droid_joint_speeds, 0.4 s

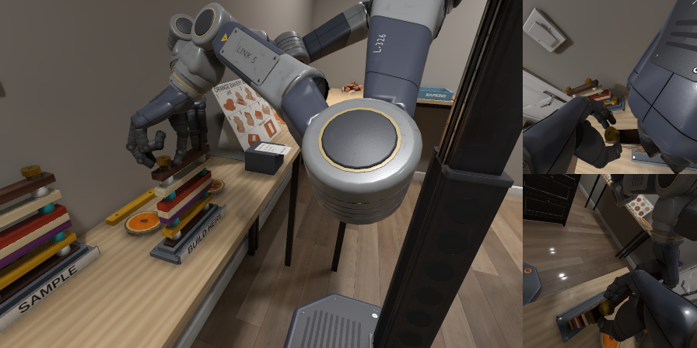R joints -22 69 -47 36 79 -86 -76, 460 195 213, -1 0 -100, -55 83 1, 33, tips 15 23 124, 24 71 126, 6 70 126, -10 40 66, -22 39 59. L joints 75 51 -86 115 23 -88 57, 459 315 212, 1 0 -100, -88 -47 -1, 32, tips 15 -23 124, 24 -70 125, 6 -70 125, -10 -40 66, -22 -39 59. Torso joints 742. Base. Camera 131 685 412, 31 -84 -44, -94 -35 2

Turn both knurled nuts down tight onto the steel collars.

[0.00, 0.00, 0.00, -0.01, 0.00, 0.00, 0.00, 0.78, 0.000, 0.015, 0.000, 0.000, -0.017, 0.000, 0.000, -0.013, 0.000, 0.000, 0.000, 0.000, 0.000, 0.000, 0.000, 0.00, 0.00, 0.00, 0.00, 0.00, 0.00, 0.00, 0.77, -0.001, -0.014, 0.000, 0.000, 0.012, 0.000, 0.000, 0.012, 0.000, 0.000, 0.000, 0.000, 0.000, 0.000, 0.000, 0.000, 0.000, 0.000, 0.000]
